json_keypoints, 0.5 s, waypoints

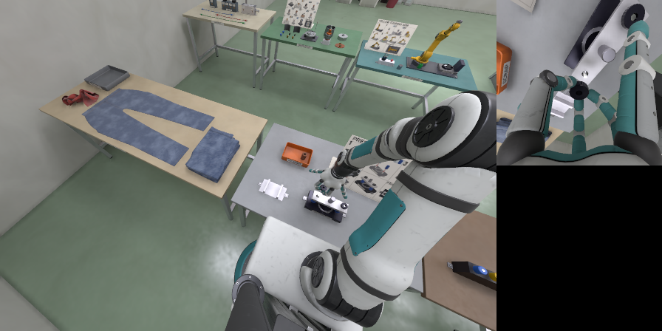R 463 14 1022, -1 0 -100, -93 36 1, 26, tips 0 -21 145, 100 -32 140, 12 17 145, -13 17 146, -100 -33 140. Base. Camera 3 216 1790, 46 22 -86, 42 -91 0
{"arm": {"points": [463.7, 13.7, 1142.2, 484.5, 5.5, 1022.0, 441.1, 22.2, 1022.4], "thumb": [0.0, -21.0, 145.4], "index": [99.9, -32.2, 140.1], "middle": [11.8, 17.4, 145.5], "ring": [-13.2, 17.2, 145.9], "little": [-99.9, -32.8, 139.9]}, "base": [0.0, 0.0, 0.000]}

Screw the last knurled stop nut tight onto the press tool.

{"arm": {"points": [447.5, 12.0, 1101.1, 462.4, 8.7, 981.1, 431.4, 14.7, 981.2], "thumb": [0.0, -10.4, 139.8], "index": [100.4, -32.3, 139.8], "middle": [6.4, 9.5, 140.8], "ring": [-7.1, 8.6, 141.2], "little": [-99.5, -32.4, 140.6]}}
